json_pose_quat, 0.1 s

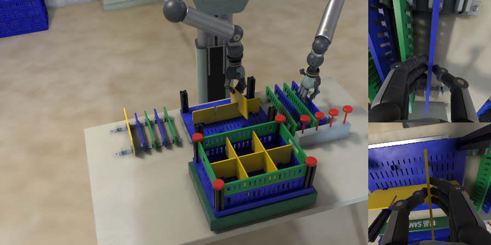R 433 9 159, -1 4 -100, -11 99 4, 0, tips 0 -9 143, 23 7 147, 0 7 145, -23 7 144. L 441 383 61, 0 0 -100, -15 99 0, 6, tips 0 14 145, 23 -11 147, 0 -10 147, -23 -11 147. Base. Camera 1978 -348 1314, -76 5 -65, 11 99 -6
{"right": {"position": [0.433, 0.009, 0.159], "rotation": [0.003, 0.057, -0.998, -0.018], "gripper": 0.000, "thumb": [0.000, -0.009, 0.143], "index": [0.023, 0.007, 0.147], "middle": [0.000, 0.007, 0.145], "ring": [-0.023, 0.007, 0.144]}, "left": {"position": [0.441, 0.383, 0.061], "rotation": [0.002, -0.075, 0.997, -0.001], "gripper": 0.006, "thumb": [0.000, 0.014, 0.145], "index": [0.023, -0.011, 0.147], "middle": [0.000, -0.010, 0.147], "ring": [-0.023, -0.011, 0.147]}, "base": [0.000, 0.000, 0.000]}

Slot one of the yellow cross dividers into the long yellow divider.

{"right": {"position": [0.437, 0.007, 0.150], "rotation": [0.006, 0.055, -0.998, -0.016], "thumb": [0.000, 0.018, 0.127], "index": [0.023, -0.011, 0.138], "middle": [0.000, -0.008, 0.139], "ring": [-0.023, -0.007, 0.139]}, "left": {"position": [0.442, 0.383, 0.060], "rotation": [0.001, -0.075, 0.997, -0.001], "index": [0.023, -0.007, 0.147], "ring": [-0.023, -0.007, 0.147]}}
